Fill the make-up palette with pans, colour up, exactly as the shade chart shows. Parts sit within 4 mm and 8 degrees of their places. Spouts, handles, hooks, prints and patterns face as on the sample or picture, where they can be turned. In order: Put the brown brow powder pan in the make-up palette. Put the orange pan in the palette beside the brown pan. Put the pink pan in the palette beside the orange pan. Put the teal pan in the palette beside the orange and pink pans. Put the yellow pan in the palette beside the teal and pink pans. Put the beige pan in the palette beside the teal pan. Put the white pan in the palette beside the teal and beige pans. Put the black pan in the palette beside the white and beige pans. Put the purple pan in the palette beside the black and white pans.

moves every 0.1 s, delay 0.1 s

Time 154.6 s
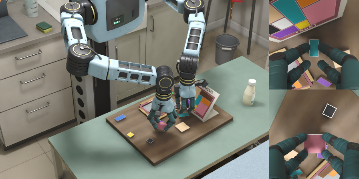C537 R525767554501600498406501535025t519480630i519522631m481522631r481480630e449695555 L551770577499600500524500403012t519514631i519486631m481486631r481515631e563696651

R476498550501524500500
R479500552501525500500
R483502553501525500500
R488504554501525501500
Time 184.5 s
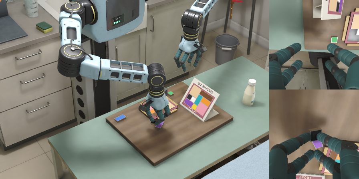C537 R525767563507600506431501572009t519487630i519512631m481505630r481494630e447696555 L560746624499600500420499440045t518531631i519469631m481469631r481530631e590681695

R518499564501506500500 L510492509500500499500e501495512
R517501563501506500500 L507494506e500494507
R516503560501505500500 Le500497503
R515505555500505500500
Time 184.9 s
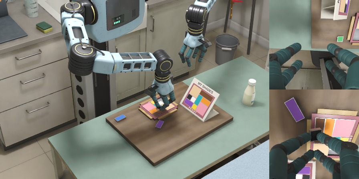C537 R531767584507600506436500577009t519487630i519512631m481505630r481494630e458697557 L563743627500600500420499440045t518531631i519469631m481469631r481530631e590680699

R512507547500504499500
R510508538501503499500
R506508526501502499500
R503507516
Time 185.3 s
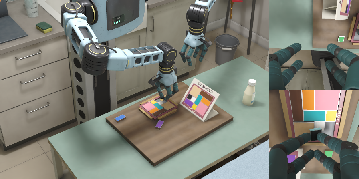C537 R536769599508600505439500579009t519487630i519512631m481505630r481494630e466699561 L564743627500600500420500440045t518531631i519469631m481469631r481530631e590680699

R501505507
hold
hold
hold
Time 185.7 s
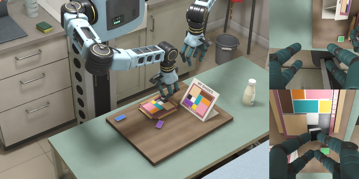C537 R537771602508600506440500580009t519487630i519512631m481505630r481494630e468700561 L564743627500600500420500440045t518531631i519469631m481469631r481530631e590680699

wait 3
R498500500t500506498i500486494
hold
L498499500
R499499500
hold
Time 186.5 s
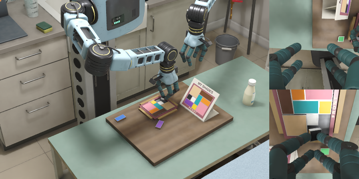C537 R537771602508600506440500580009t519487630i519512631m481505630r481494630e467700561 L564743627500600500420500440045t518531631i519469631m481469631r481530631e590680699

hold
R499500499
R499501498
R499504498
R499506499
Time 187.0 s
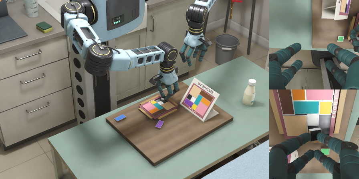C537 R537771601508600506440500580009t519487630i519512631m481505630r481494630e467700561 L563743627500600500420500440045t518531631i519469631m481469631r481530631e590680699

R499507500
R500507501
R500505501
R499503500
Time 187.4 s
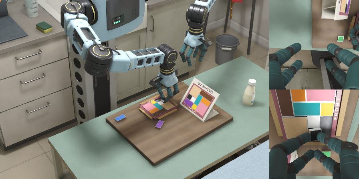C537 R537774601508600506440500580009t519487630i519512631m481505630r481494630e467701561 L563743627500600500420500440045t518531631i519469631m481469631r481530631e590680699

R499501500
hold
hold
Rt500504498i500489495m500492496r500509496
Rt500501500i500496499m500497499r500503499
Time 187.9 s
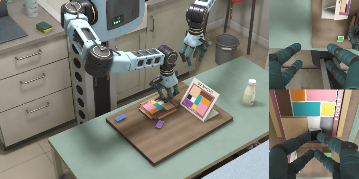C537 R537774601508600506440500580009t519487630i519512631m481505630r481494630e467701561 L563743627500600500420500440045t518531631i519469631m481469631r481530631e590680699

R499496500t500499500i500501500m500501500r500499500
R498491498t500497500i500504500m500503500r500497500
R497484492500497501500t500496500i500504500m500503500r500496500
R495479484499494501500t500498500m500505500r500495500
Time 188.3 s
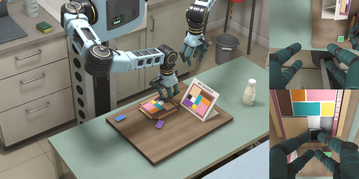C537 R536773601508600506440500580013t519485630i519514631m481508630r481492631e467700561 L563743627500600500420500440045t518531631i519469631m481469631r481530631e590680699

R492479471498489502500i500501500m500507500r500493500
R488482459498485502500m500507500r500494500
R485488448497481503500
R484494442497479503500t500500501
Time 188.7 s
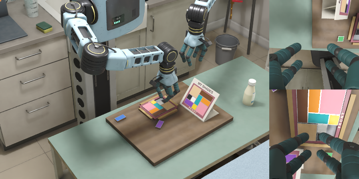C537 R534766591505600505430500571016t519484630i519516631m481515631r481485631e460696558 L563743627500600500420500440045t518531631i519469631m481469631r481530631e590680699

R484499441496478503500
R485504444497479503500
R486507453497482502500
R489510463497486502500
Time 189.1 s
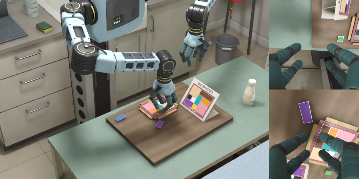C537 R528766571501600503414500551017t519484631i519516631m481516631r481484631e453695556 L563743627500600500420500440045t518531631i519469631m481469631r481530631e590680699

R492510476497491501500
R495509486498495500500
R498506494 L500500501
R499503498
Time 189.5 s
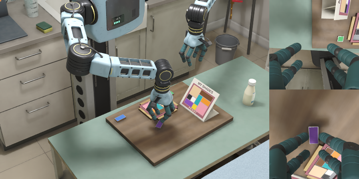C537 R526769562500600500409500542017t519484631i519516631m481516631r481484631e452696556 L563743627500600500420500440045t518531631i519469631m481469631r481530631e590680699

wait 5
R500499501
hold
hold
hold
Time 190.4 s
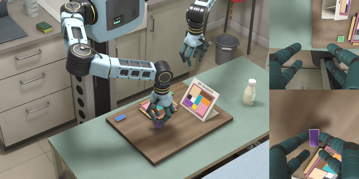C537 R526770562500600500409500542017t519484631i519516631m481516631r481484631e452696556 L563743627500600500420500440045t518531631i519469631m481469631r481530631e590680699

R499504501500499500500t500501500
R499508501t500504499i500495499m500496499r500505499
R499513501t500502500i500498500m500498500r500502500
R499514501500499500500t500503499i500495499m500496499r500504499
R499513501t500499501i500501501m500500501r500499501
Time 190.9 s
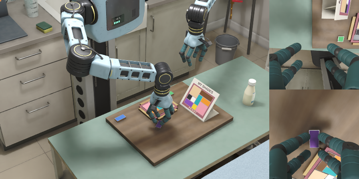C537 R526773562500600500409500541011t519486631i519514631m481514630r481486630e452698556 L563743627500600500420500440045t518531631i519469631m481469631r481530631e590680699

R499509501
R499505500
Ri500501500
Rt500500499
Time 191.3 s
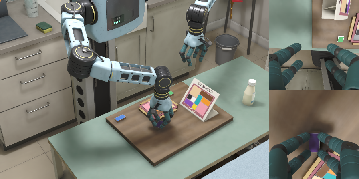C537 R526776562500600500409500540013t519485632i519514631m481514631r481486631e453699556 L563743627500600500420500440045t518531631i519469631m481469631r481530631e590680699

R499500501
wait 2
Rt500504500i500495500m500495500r500505500
hold
Rt500504500i500495500m500495500r500506500
Rt500504500i500495500m500495500r500506500
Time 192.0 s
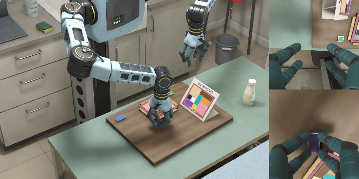C537 R526776562500600500409500540007t519488631i519511631m481511631r481489631e453699556 L563743627500600500420500440045t518531631i519469631m481469631r481530631e590680699

Rt500504500i500495500m500495500r500503500
Rt500501500i500498499m500497499r500503499
Rt500504498i500493496m500492496r500508496
Rt500507496i500488494m500488494r500513494
Rt500508496i500486493m500486493r500515493
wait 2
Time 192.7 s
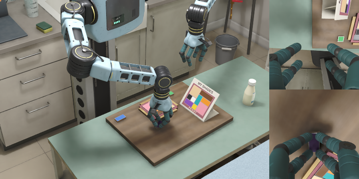C537 R526776562500600500408500540004t519490631i519510631m481510631r481490632e453699556 L563743627500600500420500440045t518531631i519469631m481469631r481530631e590680699

hold
R499497501
R499493503
R500485508499503500500
R500479516499506500500
R500478530500511500500e506488500
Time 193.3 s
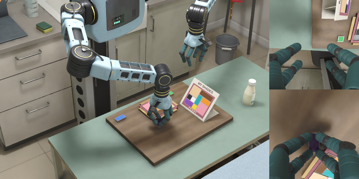C537 R526772564500600500410500543004t519490631i519510631m481510632r481490632e452697556 L564743627500600500420500440045t518531631i519469631m481469631r481530631e590680699

R500481543500516500500e508492501
R501486553500520500500e514495503
R501492559500522500500
R501497560501522500500
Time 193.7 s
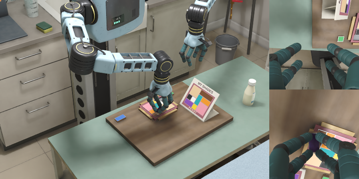C537 R527767580500600499421501561004t519490631i519510631m481510631r481490632e456695556 L563743627500600500420500440045t518531631i519469631m481469631r481530631e590680699

R501502558501521500500
R500506550501518500500
R500509540501515500500
R500510526501510500500
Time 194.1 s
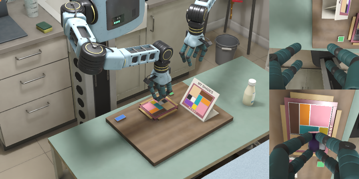C537 R527768598500600499436500577004t519490631i519510631m481510631r481490632e463698559 L564743627500600500420500440045t518531631i519469631m481469631r481530631e590680699

R499509515
R499506507500502500500
hold
R499501501500500500500
